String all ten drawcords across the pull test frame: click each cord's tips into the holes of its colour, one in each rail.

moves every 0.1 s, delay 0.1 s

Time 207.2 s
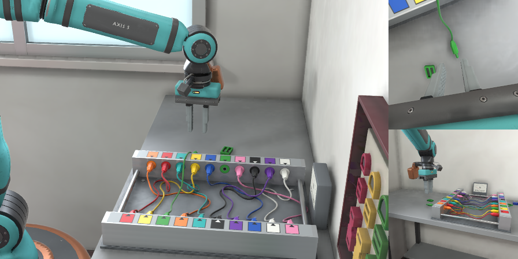C524 R503644567500600499402500519027

hold
hold
hold
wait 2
R499499498
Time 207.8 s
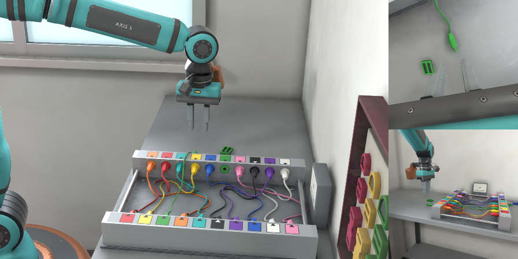C524 R503645570500600500402500519027

hold
R499499498
hold
hold
R496507493500498500500
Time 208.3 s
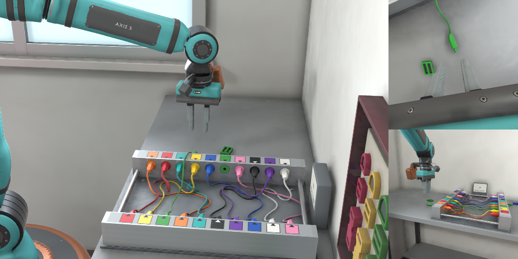C524 R503645570500600500402500519027

R494517487500495500500
R492533482500492499500
R493543482500490499500
R494541487
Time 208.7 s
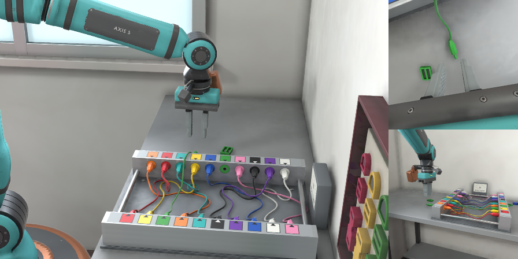C524 R502649566500600500401500515027

R497531493
R498517497
hold
hold
